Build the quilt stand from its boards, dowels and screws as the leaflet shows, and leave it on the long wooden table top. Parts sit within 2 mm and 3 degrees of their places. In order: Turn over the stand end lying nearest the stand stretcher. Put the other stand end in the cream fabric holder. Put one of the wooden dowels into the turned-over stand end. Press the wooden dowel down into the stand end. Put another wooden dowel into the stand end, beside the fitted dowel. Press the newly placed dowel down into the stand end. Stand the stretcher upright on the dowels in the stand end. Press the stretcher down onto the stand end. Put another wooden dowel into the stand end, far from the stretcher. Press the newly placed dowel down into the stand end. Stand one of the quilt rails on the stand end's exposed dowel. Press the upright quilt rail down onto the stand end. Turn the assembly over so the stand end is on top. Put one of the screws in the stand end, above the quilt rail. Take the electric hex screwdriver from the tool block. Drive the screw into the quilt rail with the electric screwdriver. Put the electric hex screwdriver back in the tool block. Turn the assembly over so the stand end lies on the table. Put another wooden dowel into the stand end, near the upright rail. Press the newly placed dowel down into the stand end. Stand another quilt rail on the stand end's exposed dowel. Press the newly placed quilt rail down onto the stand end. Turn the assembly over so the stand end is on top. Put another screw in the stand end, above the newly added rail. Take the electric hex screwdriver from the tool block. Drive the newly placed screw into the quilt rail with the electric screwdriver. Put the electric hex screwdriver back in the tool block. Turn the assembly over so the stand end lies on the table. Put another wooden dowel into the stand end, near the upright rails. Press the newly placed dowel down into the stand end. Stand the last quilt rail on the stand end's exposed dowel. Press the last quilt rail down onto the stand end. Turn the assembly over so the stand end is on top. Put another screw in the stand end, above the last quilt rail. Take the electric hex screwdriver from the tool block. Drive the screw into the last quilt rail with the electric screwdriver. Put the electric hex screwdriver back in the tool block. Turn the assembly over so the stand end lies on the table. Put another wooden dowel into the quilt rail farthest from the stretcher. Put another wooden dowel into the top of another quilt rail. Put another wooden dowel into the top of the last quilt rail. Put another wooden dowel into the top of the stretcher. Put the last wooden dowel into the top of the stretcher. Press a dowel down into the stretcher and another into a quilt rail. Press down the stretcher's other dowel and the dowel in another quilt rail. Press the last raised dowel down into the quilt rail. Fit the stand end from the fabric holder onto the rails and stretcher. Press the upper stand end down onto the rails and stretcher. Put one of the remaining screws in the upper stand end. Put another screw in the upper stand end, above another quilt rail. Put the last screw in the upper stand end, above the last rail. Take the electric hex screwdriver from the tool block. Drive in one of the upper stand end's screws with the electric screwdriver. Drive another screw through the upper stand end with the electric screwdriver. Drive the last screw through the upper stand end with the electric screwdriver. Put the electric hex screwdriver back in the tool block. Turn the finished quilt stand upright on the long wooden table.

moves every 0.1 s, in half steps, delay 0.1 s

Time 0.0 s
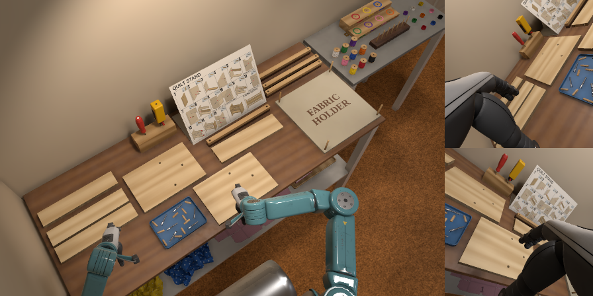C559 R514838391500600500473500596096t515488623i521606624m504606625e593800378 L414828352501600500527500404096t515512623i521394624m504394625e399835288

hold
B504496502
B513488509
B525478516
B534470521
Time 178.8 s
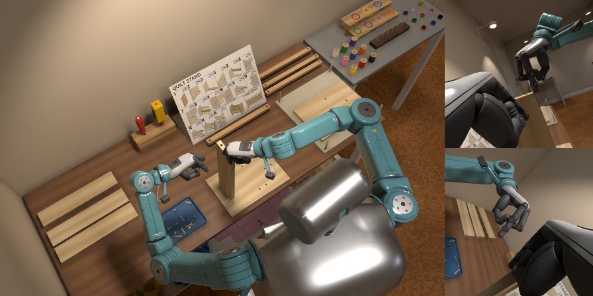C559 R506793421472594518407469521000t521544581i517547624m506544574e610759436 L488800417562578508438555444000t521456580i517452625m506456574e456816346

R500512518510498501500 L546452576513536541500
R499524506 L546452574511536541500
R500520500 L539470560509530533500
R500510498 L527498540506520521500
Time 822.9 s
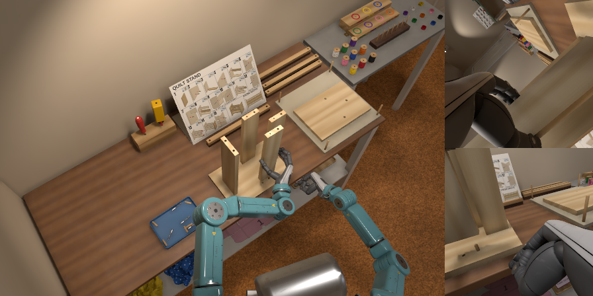C559 R576883434424564505506500600000t521544580i517547624m506543575e646857343 L545838441441501581419498441064t515492625i521414625m504414625e490805370

L502516498
hold
hold
hold
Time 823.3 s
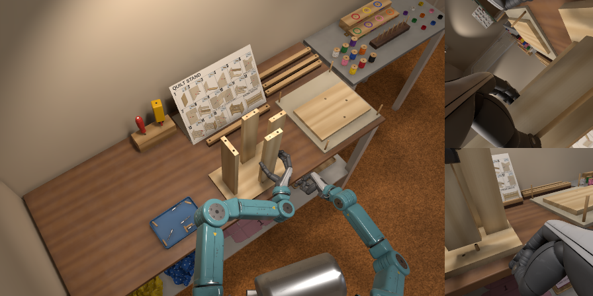C559 R576883434423564505506500600000t521544580i517547624m506543575e646857343 L545841441441500581419498441064t515492625i521414625m505414625e491806370

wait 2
R498500500 L498498502
hold
L498498500
hold
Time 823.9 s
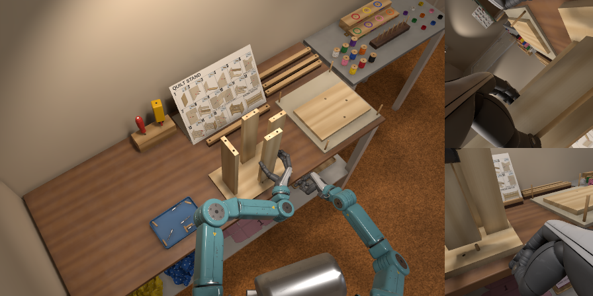C559 R575883434423564505506500600000t521544580i517547624m506543575e645857343 L545840441441500581419498441064t515492625i521414625m505414625e491806370

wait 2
L504502498
L506504497
L506504497
L504502498
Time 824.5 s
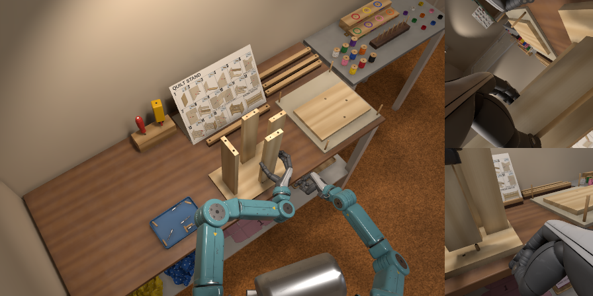C559 R575883434423564505506500600000t521544580i517547624m506543575e645857343 L546841441441500581419498441064t515492625i521414625m505414625e491807370

hold
L500500498
hold
Lt502460491
hold
Lt501466494i500523497m500514498
Lt501470496i500520498m500513498
Lt501473496i499518498m500512498
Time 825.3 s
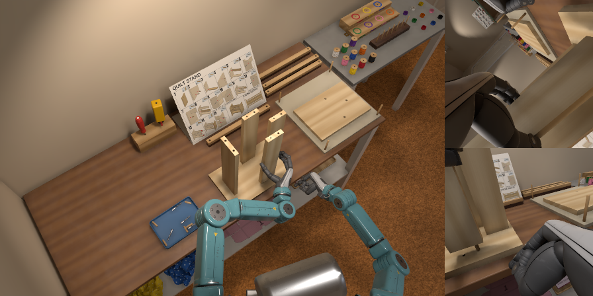C559 R575883434423564505506500600000t521544580i517547624m506543575e645857343 L546842441441500581419498441064t515492625i521414625m505414625e492807370

Lt500475497i499517499m500511499
Lt500477498i499516499m500510499
Lt500478498i500515499
Lt500478498i500514499m500509499
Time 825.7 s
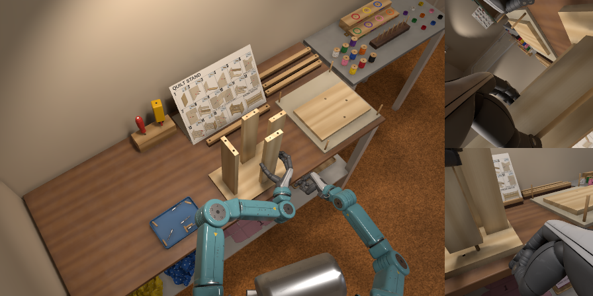C559 R575883434423564505506500600000t521544580i517547624m506543575e645857343 L546841441441500581419498441064t516494624i521414625m504414625e492807370

Lt500479498i499513499m500508499
L500500500
L498500502500502500500
hold
L498500502i500512499
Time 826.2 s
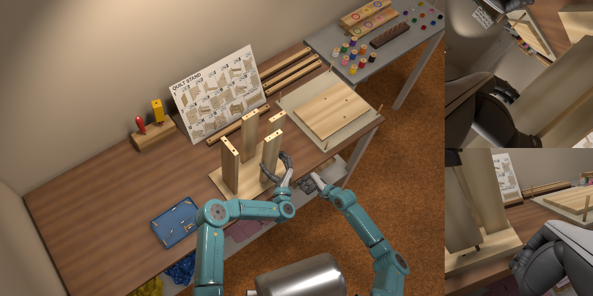C559 R575883434423564505506500600000t521544580i517547624m506543575e645857343 L545842441442500581419498442065t516494624i521414625m504414625e491807370

Lt499480499
hold
hold
hold
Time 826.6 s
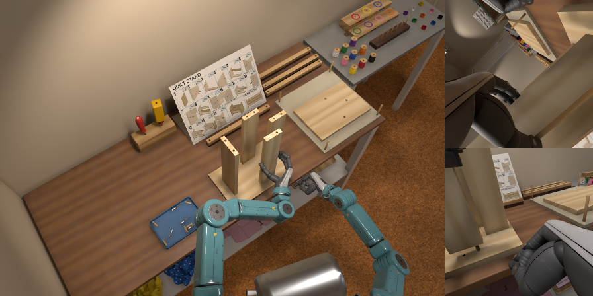C559 R575883434423564505506500600000t521544580i517547624m506543575e645857343 L545842441442501581419498442065t516494624i521414625m504414625e491807370

hold
L498498500
hold
hold
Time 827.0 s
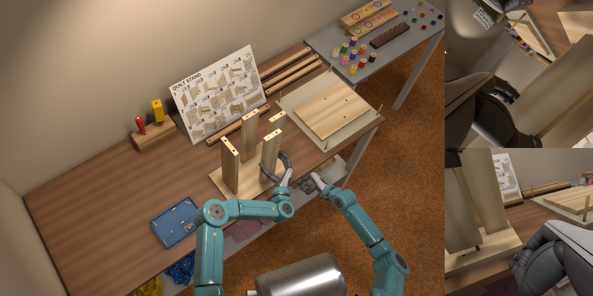C559 R575883434423564505506500600000t521544580i517547624m506543575e645857343 L545842441442501581419498442065t516494625i521414625m504414625e491807370

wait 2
L500500500
L502502500
L502502500502500502500
hold
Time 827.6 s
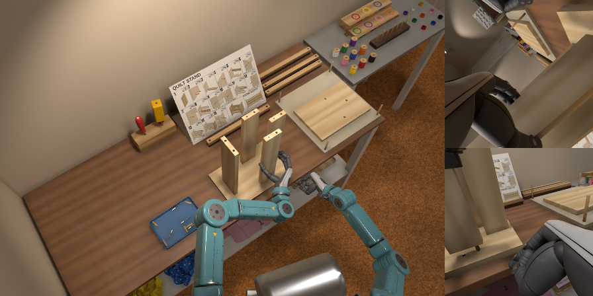C559 R575883434423564505506500600000t521544580i517547624m506543575e645857343 L545842441442500581419498442065t516494625i521414625m504414625e491807370

hold
hold
hold
L502498500
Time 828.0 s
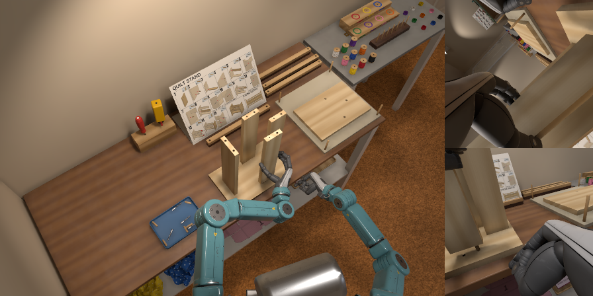C559 R575883434423564505506500600000t521544580i517547624m506543575e645857343 L545842441442499581419498442065t516494625i521414625m504414625e491807370

hold
L502498498
hold
hold
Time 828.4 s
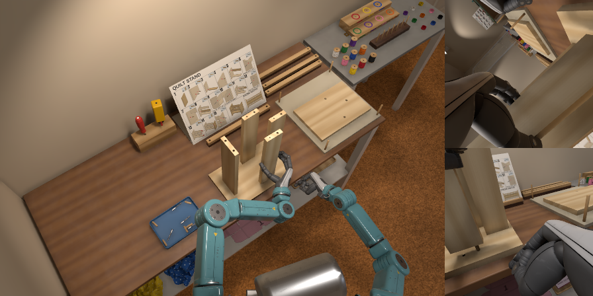C559 R575883434423564505506500600000t521544580i517547624m506543575e645857343 L546842441442499581419498442065t516494625i521414625m504414625e491807370

hold
hold
hold
L498498502
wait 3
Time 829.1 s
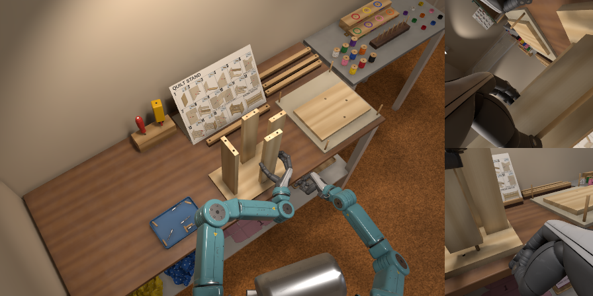C559 R575883434423564505506500600000t521544580i517547624m506543575e645857343 L545842441442499581419498442065t516494625i521414625m504414625e491807370

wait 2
L500500502
L498502502
L498504502
L498504500
L500504500
